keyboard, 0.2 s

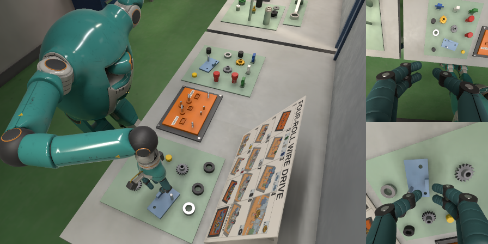R -121 716 358, 1 100 0, -79 1 61, 17, tips 0 -18 145, 12 17 147, -12 17 147. L 122 426 1183, 1 100 -1, -36 -1 -93, 19, tips 0 19 146, 12 -17 147, -12 -17 147. Base. Camera 786, -4 76 65, 100 6 0

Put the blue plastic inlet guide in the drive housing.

L> d5 f6 w20 k2 q6 l1 x1
